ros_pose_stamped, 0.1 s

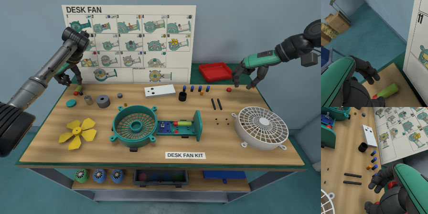R 570 -309 119, 0 0 -100, 45 89 0, 24, tips 15 27 125, 24 66 126, 6 66 125, -10 40 66, -22 39 60. L 649 385 63, 1 0 -100, -1 -100 0, 32, tips 15 -23 124, 24 -70 125, 6 -71 125, -10 -40 66, -21 -39 59. Base. Head 0 40. Camera 150 0 469, 66 0 -75, 0 -100 0
right_pose: {position: {x: 0.5700, y: -0.3089, z: 0.1195}, orientation: {x: -0.232, y: -0.973, z: -0.001, w: 0.002}}
right_gripper: {position: 0.0243}
right_thumb: {thumb_x: 0.0151, thumb_y: 0.0271, thumb_z: 0.1247}
right_index: {index_x: 0.0238, index_y: 0.0664, index_z: 0.1257}
right_middle: {middle_x: 0.0061, middle_y: 0.0662, middle_z: 0.1251}
right_ring: {ring_x: -0.0098, ring_y: 0.0401, ring_z: 0.0660}
right_little: {little_x: -0.0216, little_y: 0.0390, little_z: 0.0597}
left_pose: {position: {x: 0.6495, y: 0.3852, z: 0.0631}, orientation: {x: -1.000, y: 0.006, z: -0.006, w: 0.001}}
left_gripper: {position: 0.0323}
left_thumb: {thumb_x: 0.0152, thumb_y: -0.0231, thumb_z: 0.1242}
left_index: {index_x: 0.0239, index_y: -0.0701, index_z: 0.1254}
left_middle: {middle_x: 0.0060, middle_y: -0.0707, middle_z: 0.1251}
left_ring: {ring_x: -0.0100, ring_y: -0.0401, ring_z: 0.0661}
left_little: {little_x: -0.0213, little_y: -0.0389, little_z: 0.0594}
base: {forward: 0.0000, left: 0.0000, turn_left: 0.000}
head: {pan: 0.003, tilt: 0.698}

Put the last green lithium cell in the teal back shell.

right_pose: {position: {x: 0.5700, y: -0.3089, z: 0.1195}, orientation: {x: -0.232, y: -0.973, z: -0.002, w: 0.002}}
right_gripper: {position: 0.0244}
right_thumb: {thumb_x: 0.0153, thumb_y: 0.0268, thumb_z: 0.1246}
right_index: {index_x: 0.0240, index_y: 0.0662, index_z: 0.1256}
right_middle: {middle_x: 0.0061, middle_y: 0.0659, middle_z: 0.1245}
right_ring: {ring_x: -0.0098, ring_y: 0.0402, ring_z: 0.0661}
right_little: {little_x: -0.0214, little_y: 0.0390, little_z: 0.0589}
left_pose: {position: {x: 0.6495, y: 0.3849, z: 0.0631}, orientation: {x: -1.000, y: 0.007, z: -0.004, w: 0.001}}
left_gripper: {position: 0.0324}
left_thumb: {thumb_x: 0.0153, thumb_y: -0.0228, thumb_z: 0.1238}
left_ring: {ring_x: -0.0101, ring_y: -0.0403, ring_z: 0.0658}
left_little: {little_x: -0.0211, little_y: -0.0391, little_z: 0.0597}
base: {forward: 0.0002, left: 0.0000, turn_left: 0.000}
